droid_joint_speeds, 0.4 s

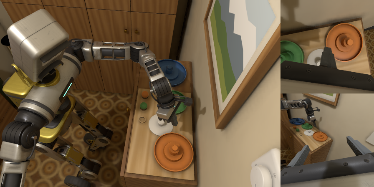R joints 10 60 52 110 117 -90 132, 353 -383 285, 66 71 -25, 73 -53 42, 110. L joints 90 16 -74 79 -110 90 44, 565 23 111, 38 -11 -92, -28 -96 0, 0. Torso joints 383. Base. Camera 522 -406 881, -14 57 -81, 97 26 1

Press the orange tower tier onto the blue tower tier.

[0.00, 0.00, 0.00, -0.01, 0.00, 0.00, -0.01, 0.00, 0.05, -0.11, 0.02, -0.09, 0.08, 0.03, -0.15, 0.64, 0.000, 0.000, 0.000, 0.000]
